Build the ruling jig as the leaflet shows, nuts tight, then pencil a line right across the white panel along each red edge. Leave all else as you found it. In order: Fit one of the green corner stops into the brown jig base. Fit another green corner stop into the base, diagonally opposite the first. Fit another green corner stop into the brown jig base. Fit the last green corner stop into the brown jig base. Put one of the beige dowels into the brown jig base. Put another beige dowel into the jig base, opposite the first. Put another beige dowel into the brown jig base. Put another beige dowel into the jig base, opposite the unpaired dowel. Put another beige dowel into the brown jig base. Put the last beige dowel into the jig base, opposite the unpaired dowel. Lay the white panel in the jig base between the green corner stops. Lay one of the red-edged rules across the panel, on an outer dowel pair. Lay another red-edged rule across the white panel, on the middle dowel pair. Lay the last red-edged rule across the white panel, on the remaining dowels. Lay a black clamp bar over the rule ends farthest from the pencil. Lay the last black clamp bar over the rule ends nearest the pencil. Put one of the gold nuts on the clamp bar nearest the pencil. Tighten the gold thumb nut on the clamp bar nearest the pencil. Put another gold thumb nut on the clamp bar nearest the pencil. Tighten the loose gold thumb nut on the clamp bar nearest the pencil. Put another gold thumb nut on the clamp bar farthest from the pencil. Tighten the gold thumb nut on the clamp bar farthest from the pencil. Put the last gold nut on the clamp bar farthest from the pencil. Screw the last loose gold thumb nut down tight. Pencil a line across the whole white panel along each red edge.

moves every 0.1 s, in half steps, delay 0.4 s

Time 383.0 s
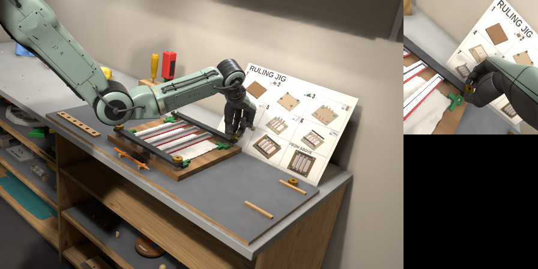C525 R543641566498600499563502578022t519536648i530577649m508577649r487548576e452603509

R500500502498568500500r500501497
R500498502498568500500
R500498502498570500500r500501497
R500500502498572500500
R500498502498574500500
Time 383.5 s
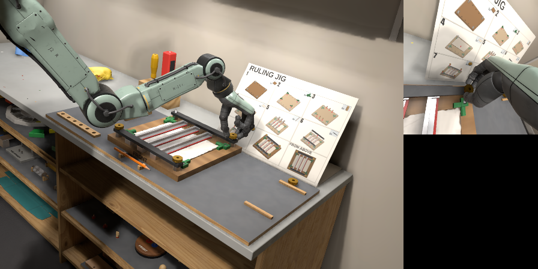C525 R542641567498600501597502524021t519536648i530577649m508577649r487549571e444607514

R500498502498574501500t501510498r500502499
R501498502498572501500
R500498502498570501500
R500498502498554501500
R500498500498528501500
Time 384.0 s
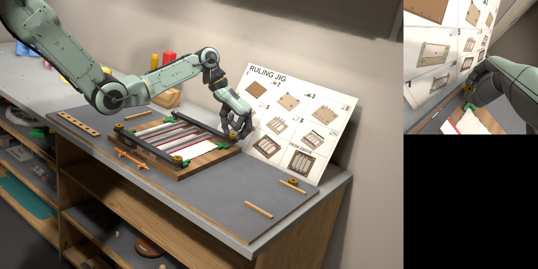C525 R542641567499600502590502457021t519536648i530577650m508577649r487550568e445602524

hold
hold
hold
R500498500500494500500t501506498i500497499m500497499
R498498500500486500500t500501500i500499500m500499500
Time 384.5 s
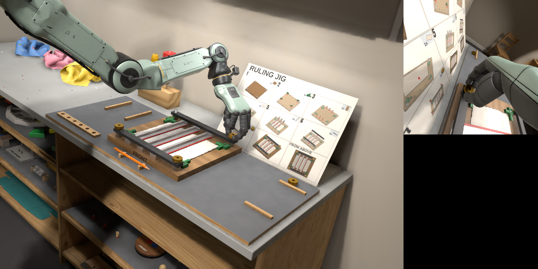C525 R543641567500600502562502422022t519536648i530576650m508577649r487552567e453590534

R498496500500470500500t500499500i500501500m500501500
R500496500500454500500
R500496500500440500500t499499500i500501500m500501500
R498496500500430500500i500501500m500501500
R498498500500426500500t499498500i500502500m500502500
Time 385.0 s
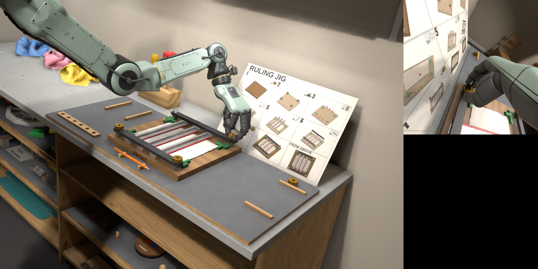C525 R543641567499600501566501425022t519536648i531577650m508577649r487552567e452591533

R500500498502426500500t500498500
R500502498502428500500r500500501
R500502498502430500500r500498505
R499502498502432500500t501499500r500499506
R500500500502432500500r500499506
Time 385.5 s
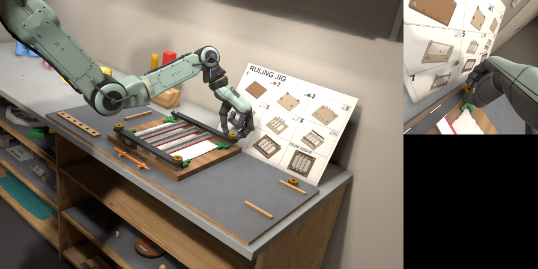C525 R542640567498600500598502480028t519533649i531580650m508580650r487552567e445603523

R500500500502432500500i500501500r500499506
R500500498502432500500r500498505
R500502498501434502500r500498504
R500502498501432502500
R500502498501430502500
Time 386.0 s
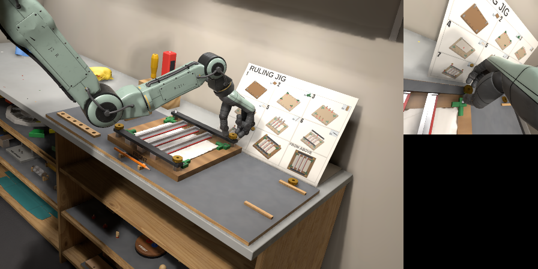C525 R542640567499600499589502545030t519532649i531580650m508581650r487551574e444607513

R500504500501430502500r500500501
R500504500501428502500
R500502500501438502500
R500500500501468502500
R498500500501492502500
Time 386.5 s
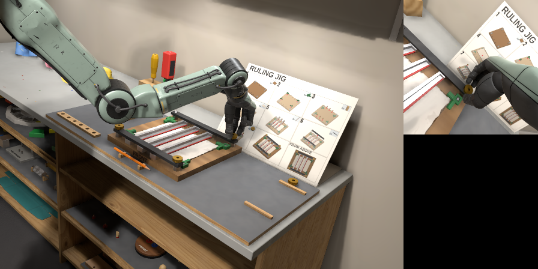C525 R543640566500600498543502590030t519531649i531581650m508581650r487548579e454602509

hold
hold
R500500500500502500500t500502500i500498500m500497500
R500502500500506500500t500505500i500495500m500495500
R500502500500512500500
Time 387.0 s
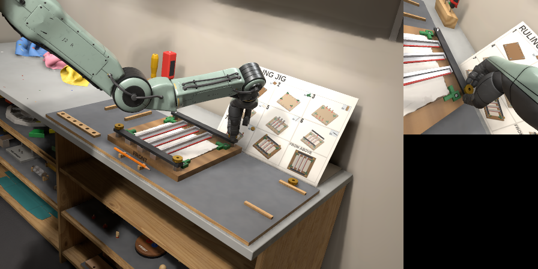C525 R543641566500600499510501600030t519531649i531581650m508581650r487548580e464592509

R500500500500518500500t500504500i500496500m499500500
R498500500500532500500t500503499i500500499m500498499r500500499
R498500500498546500500t501507498i500498499m500496498r500500497
R500500502498558500500t502508498i499497499m500495498r500500496
R500500502500566500500t502509498i499496499m500494498
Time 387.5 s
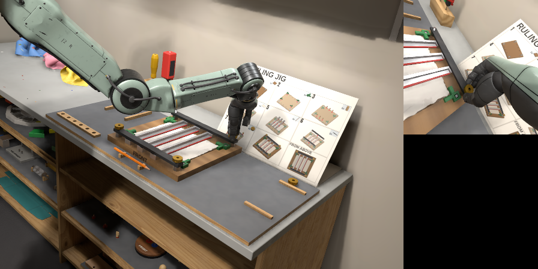C525 R543641566500600499515501599024t519534649i531577650m508578650r487548580e462594509

R500498502500568500500t502510497i499496499r500500497
R500498502500568500500r500500497
R500498502499568498500t502511497i499495499m499493498r500500497
R500498502499570498500r500501497
R498498501498570500500r500501497
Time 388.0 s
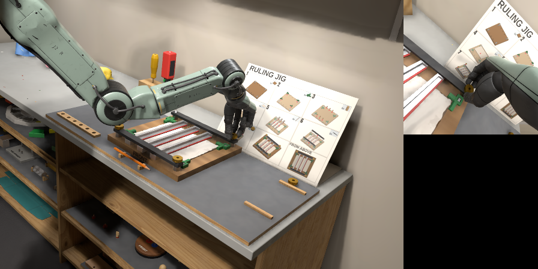C525 R542641566498600499562502578022t519536648i530577649m508577649r487548576e452603509

R500498502498568500500
R500498502498568500500r500501497
R500498502498570500500
R500500502498572500500
R500498502498574500500r500502499
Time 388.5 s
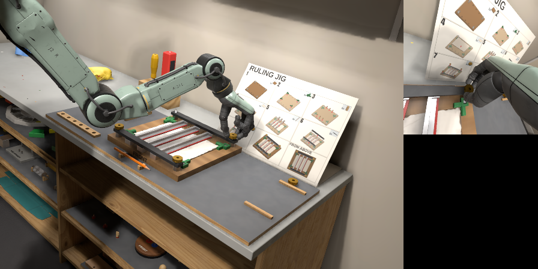C525 R542641567498600500595502530021t520537648i530577650m508577650r487549571e443608514

R500498502498574501500
R500498502498574501500
R500498500498570501500
R500498500498554501500
R498498500498528500500
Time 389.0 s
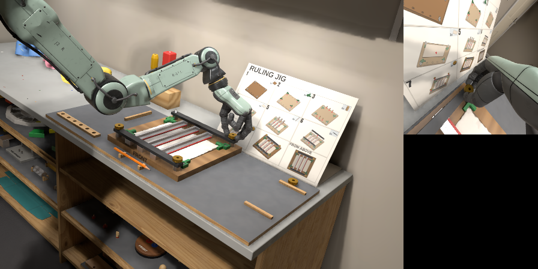C525 R543641567499600502590501457021t520536648i530577650m508577650r487551568e445602524

hold
hold
R500498500500494502500t500507498i500496499m500496498
R500498500500486502500t500503500i500499500m500498500
R498496500500470500500t499500500i500501500m500501500
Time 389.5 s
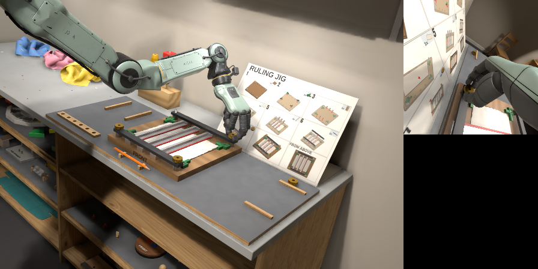C525 R543641567500600501562501422021t520536648i530577650m508577650r487552568e453590534

R498494500502454500500t500499500
R498496500502440500500i500501500
R500496500500430500500t500499500m500501500
R500498500500426500500t500498500i500501500m500502500
R500500500500426500500
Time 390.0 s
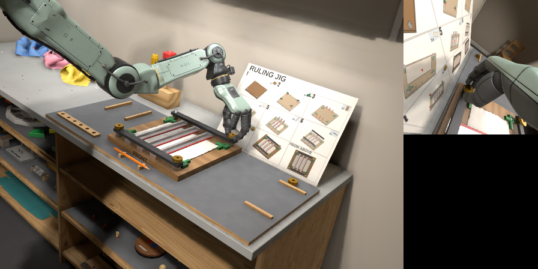C525 R542641567499600501574501433024t520535649i531578650m508578650r487552568e451593532

R499502498502428500500
R499500498502430500500i500501500m500501500r500498503
R500500498502432500500t500499500r500498505
R500502498502432500500r500499506
R500502498502432500500r500499507
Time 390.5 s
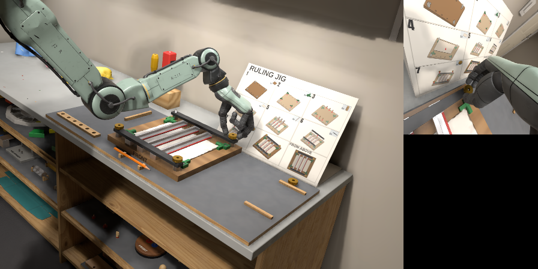C525 R542640567498600499600502494028t520533648i531580650m508580650r487552568e444605521

R500500498502432500500m501500500r500499506
R500500498501432502500r500499505
R500502498501432502500
R502502500501432502500
R500504500501430502500
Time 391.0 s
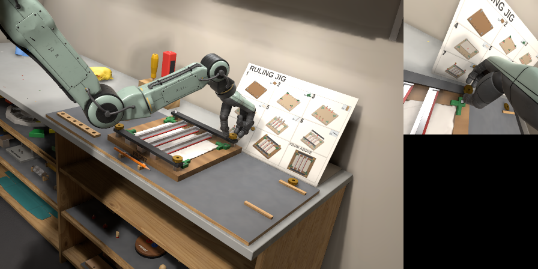C525 R542640567499600499583501556030t520532648i531580650m508581650r487550576e445607512

R500504498501428502500
R500504498501438502500
R500500500501466502500
hold
hold
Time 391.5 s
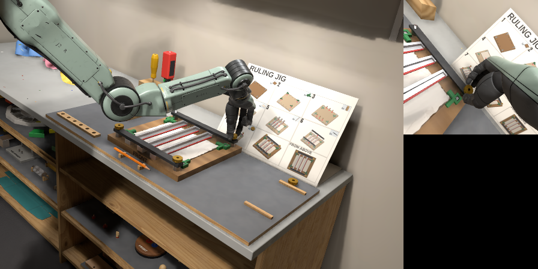C525 R542640566500600498531502595030t520532648i531580650m508581650r487549579e456599509

hold
R500502498500504502500t500502500i500497500m500497500
R500502498500508500500t500504500i500494500m500494500
R500500500500512500500
R500500502500518500500t499504500i500499499m500500499
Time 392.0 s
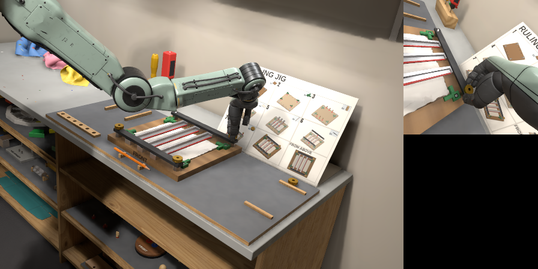C525 R543640566500600499509501600030t520532648i531580650m508581650r487549579e464592509

R500500500498532500500t500502499i500498499m499497498
R498500500498546500500t501508498i499496499m499495498r500500497
R498500500500558500500t502511497i499493499m499493498
R498500500500566500500t502511497i499493498m500494498r500500496
R500500500500568500500t502511497m500494498r500500497
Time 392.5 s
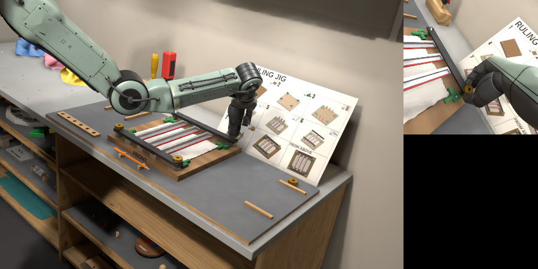C525 R543641566499600499519501598024t519534649i531577650m509578651r487549579e462594509

R500500502498568500500r500500497
R498500501499568498500r500500497
R498500501499568498500r500500497
R498500501498570500500r500501497
R500500502498570500500
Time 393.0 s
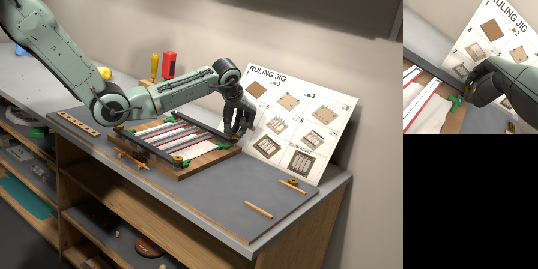C525 R543641566498600500572502569021t519536648i531576650m508576650r487549575e450604509

R500500502498568500500r500501497
R500498502498570500500
R500500502498572500500
R500500502498572500500t503511497r500501498
R500498502498574501500
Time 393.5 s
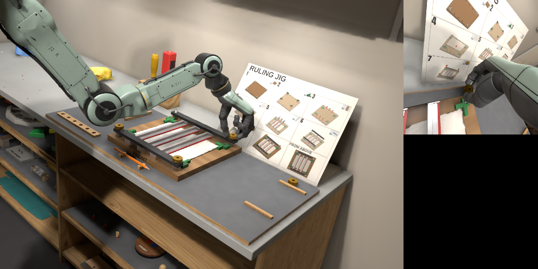C525 R543641567498600501599502511021t519536648i531576650m508576650r487550571e443607515

R500498502498574501500
R500498502498570501500
R500498502500554502500
R500498500500528500500
hold
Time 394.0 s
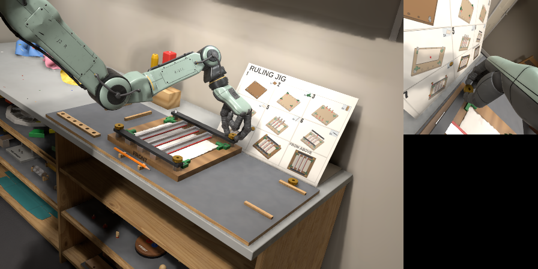C525 R543641567499600502583502445021t520536648i531576650m508576650r487551567e447600527

hold
hold
R500498500500494502500t501506499i499496499m500497499
R500498500500486502500t500501500i500499500m500499500
R500498502500470500500t500499500i500501500m500501500
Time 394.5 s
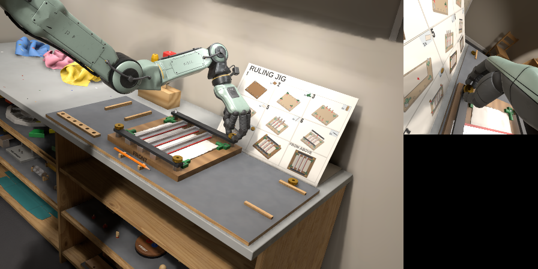C525 R543641567500600502562501421021t520536648i531576650m508576650r487551567e453590534

R498496501500454500500
R498496500500440500500t500499500i500501500m500501500
R500496500500430500500i500501500m500501500
R498498500500426500500t500498500i500501500m500502500
R499500498502426500500
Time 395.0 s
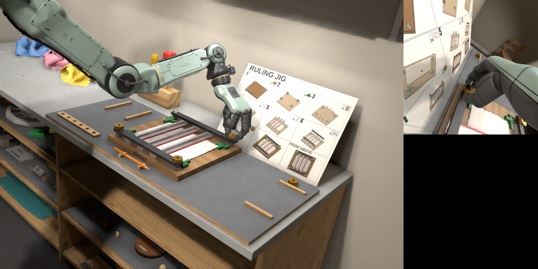C525 R543641567499600501574502433024t520534648i531577650m508577650r487551567e451593532

R500502498502428500500t500499500
R500502498502430500500i500501500m500501500r500499502
R499502498502432500500i500502500r500498506
R500500498502432500500t500499501r500498509
R500500498502434500500i499501500r500498508
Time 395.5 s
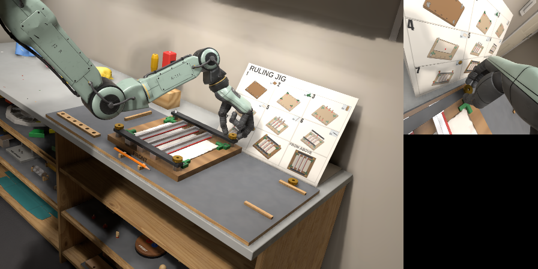C525 R542640567498600500600502494028t520533648i531579650m508580650r487551567e444605521

R500502498502432500500t500499500r500499506
R500502500501432502500
R500502498501432502500r500500502
R500502498501430502500
R500504500501430502500
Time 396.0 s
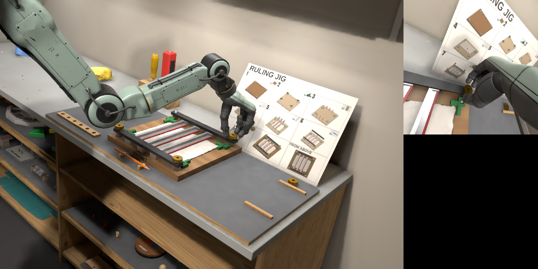C525 R542640566499600499583501555030t520531649i531581650m508581650r487548577e445607512

R500504500501428502500r500500501
R500504498501438502500
R500500498501468502500
hold
hold
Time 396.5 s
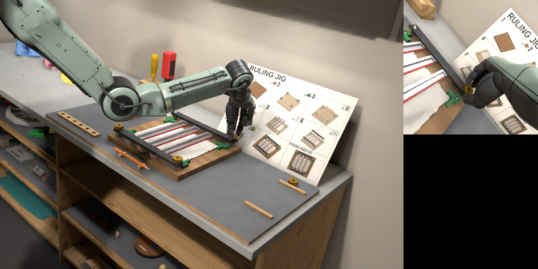C525 R543640566500600498531502595030t520531648i530581650m508581650r487548579e457599509

hold
R500502500500502500500t500502500i500497500m500497500
R500502500500506500500t500504500i500495500m500494500
R500500502500512500500t500504500i500495500
R498500501500518500500t500504501i500496500m500499500
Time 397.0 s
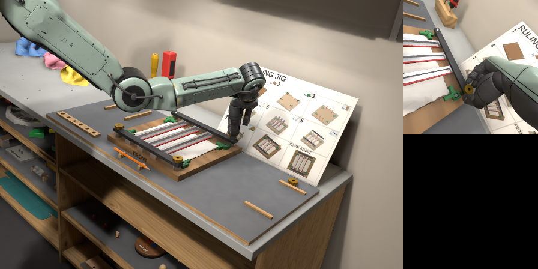C525 R543640566500600499510501599030t520531648i530581650m508581650r487548580e464592509

R498500500498532500500t500501500i500498500m500498499
R498500500498546501500t501507498i500497499m500496498r500501498
R500500500500558500500t501510497i499495498m500493497r500500496
R500500500500566498500t502511497i499495498m500492497
R500500500500568498500r500500496
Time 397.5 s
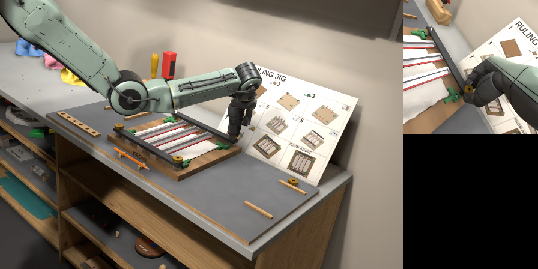C525 R543641566500600499522501598024t519534649i531577650m508577651r487548580e461595509

R500500500500568500500r500500497
R498498500498568500500i499495499r500500497
R498498501498568500500r500501497
R498500501498570500500
R498500501498570500500r500501497
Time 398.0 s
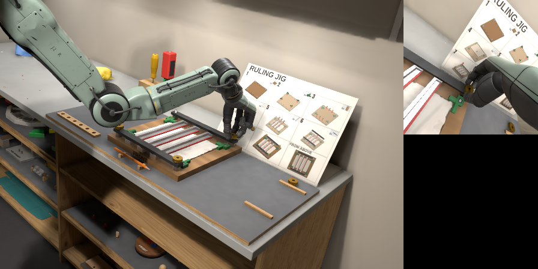C525 R543641566498600500572501569021t520536648i531576650m508576650r487549575e450605510

R500498502498568500500
R500498502498570500500i499494498r500501497
R500500502498572500500
R500500502498572500500
R498498501498574501500m500494498r500501499
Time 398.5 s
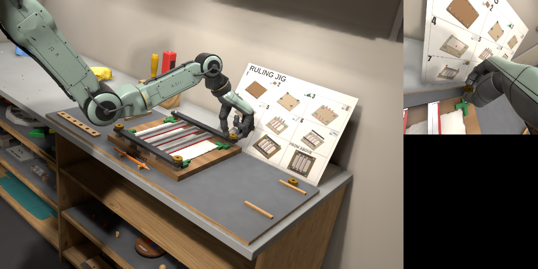C525 R542641567498600501599502510021t520536648i531576650m508576650r487550571e443607515

R500498502500574502500
R500498502500570502500
R498498501498554501500
R498498501498526501500
hold
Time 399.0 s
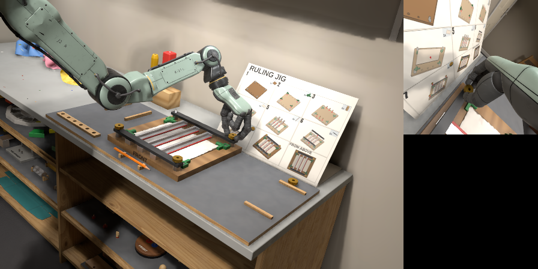C525 R543641567499600502583502445021t520536648i531576650m508576650r487551568e447600527

hold
R498498500500494500500t501508498i499496499m500495498
R498498500500486500500t500503499i500498499m500498499
R498496500500470502500t499500500i500501500m500501500
R500496502500454500500t499499500
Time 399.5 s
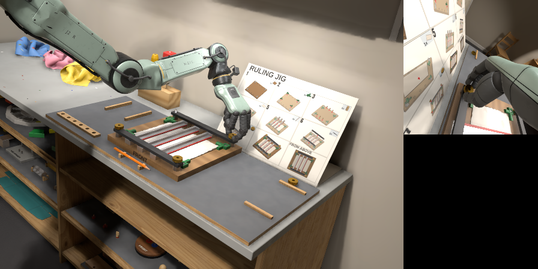C525 R543641567500600501562501422021t520536648i531576650m508576650r487551568e453589534

R498494500500440500500m500501500
R498496500500430500500t500499500i500501500
R500498500502428500500t500497500i500502500m500502500
R498500500502428500500m500502500
R499500498500428500500t500498500m500502500
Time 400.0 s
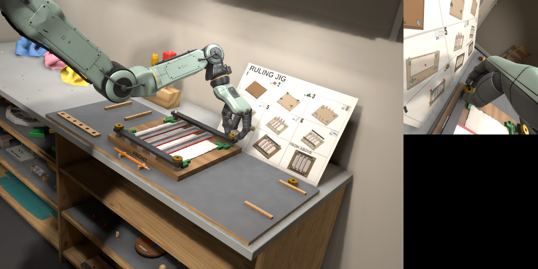C525 R543640567499600501581502442024t520535648i531578650m508578650r487551568e449595530

R500502498500428500500i500501500m500502500r500499503
R500502498502430500500r500498505
R500502498502432500500i500501500m500500499r500498507
R500502498502434500500r500499507
R500500498501432502500r500499506
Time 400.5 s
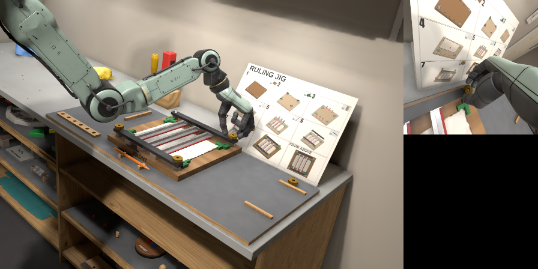C525 R542640567498600499600502507029t520532648i531580650m508581650r487551568e443606519

R500500498501432502500r500499504
R500502498501432502500
R500504498501430502500t500499500r500500501
R502504500501430502500r500500501
R500504500501428502500
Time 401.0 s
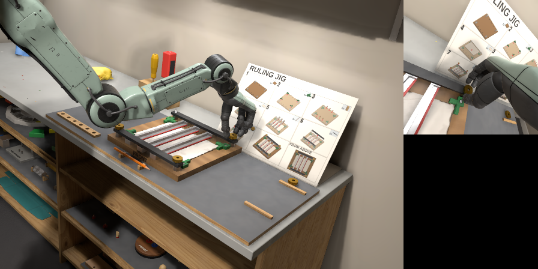C525 R542640566499600498575502566030t520532648i531581650m508581650r487549578e447606511

R500502498501438502500
R500500498501468502500
R498500500
hold
hold
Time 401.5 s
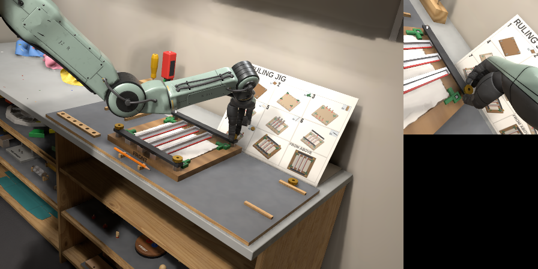C525 R543641567500600498524502597031t520531648i531581650m508581650r487548579e460596509

R500502500500502502500t500502500i500497500m500498500
R500502500500506502500t500504500i500495500m500496500
R500500500500512500500t500504500i500495500m500496500
R498500500500518500500t500504500m500496500
R498500500500532500500t500499500i500499500m500501500
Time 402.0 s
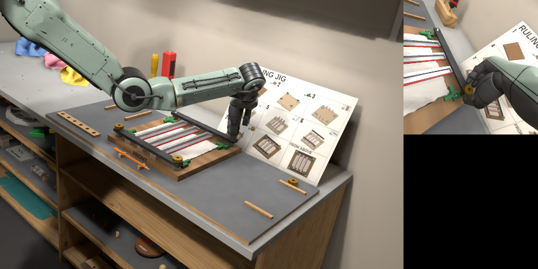C525 R543641566500600499510501599031t519531648i531581650m508581650r487548580e464592509

R498500500500546500500t501504499i499497499m500498499r500500499
R500500500500558498500t501508498i499495498m500496498r500500497
R500500502499566498500t501512497i499493498m500493498r500500496
R500498500498568500500
R500500500500568500500r500500496
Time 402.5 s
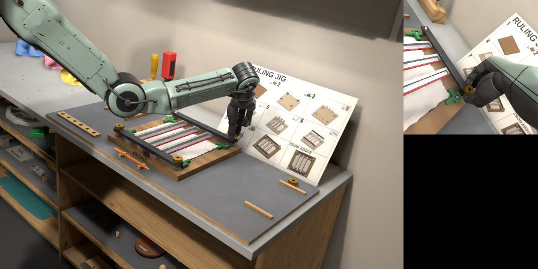C525 R543641566499600499530502595025t519534649i531577650m508579650r487548580e460596509

R500500500500568500500
R498498500498570500500r500500497
R498500500498570500500r500501497
R500500502499568498500
R498498501498568500500r500501497
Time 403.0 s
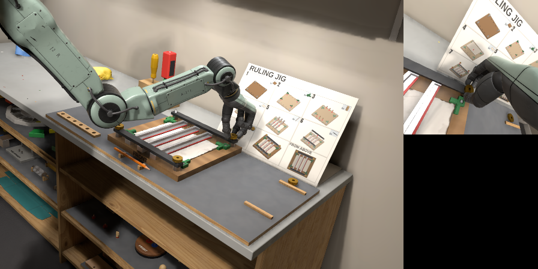C525 R542641567498600500580502559022t519536648i531575650m509578650r487548574e448606510

R498500500500570500500
R500500500498570500500r500501498
R500498500498572501500
R500500500500576502500r500502499
R498500501498574500500
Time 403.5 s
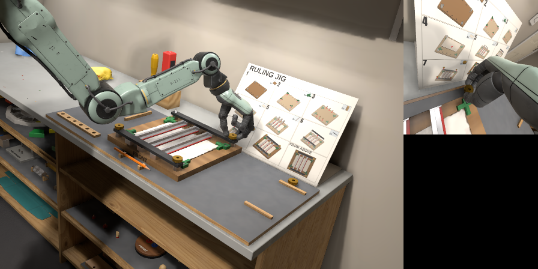C525 R542641567498600501600502497021t519536648i531576650m509578650r487549570e443607517

R498498501498568500500
R498498500500554500500
R498498500500528502500
hold
hold
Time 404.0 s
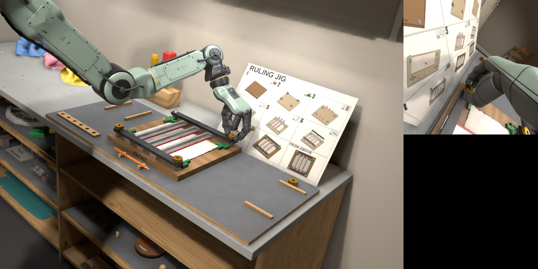C525 R543641567500600502575501434021t520536648i531576650m509578650r487551568e449597530

R498498500500492500500t500508498i499495498m499495498
R498498500500484500500t500503499i500498499m500498499
R498496500500470500500t500499500i500501500m500501500
R498496500500454500500
R498496500500438500500t499499500m500501500
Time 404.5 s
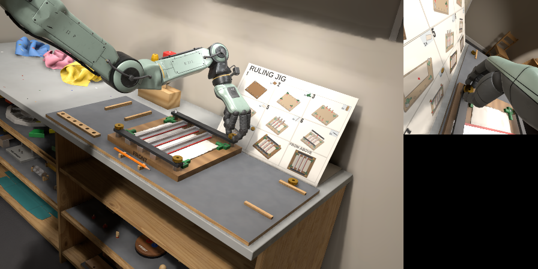C525 R543641567499600501562502421021t520536648i531576650m509577650r487552568e453589535

R500496500502428500500t499499500i499500500m500501500
R500498500502426500500t499497500i500501500m500503500
R498500500500426500500t500498500i500502500
R498500500502428500500t500499500
R500500498502430499500r500499501
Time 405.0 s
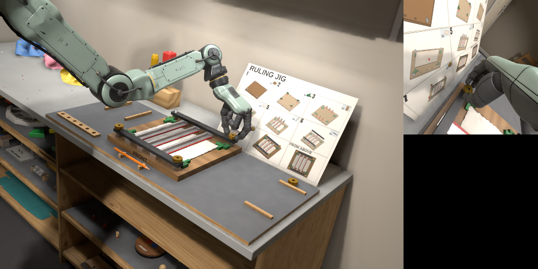C525 R542640567499600500588502453025t520535648i532578650m508579650r487552568e447598528

R500500498502430499500i500501500r500499503
R500500498502432500500t500499501r500499506
R500500498502432500500m500499500r500499506
R502500500502432500500i499500500r500499506
R502500500501432502500r500499505
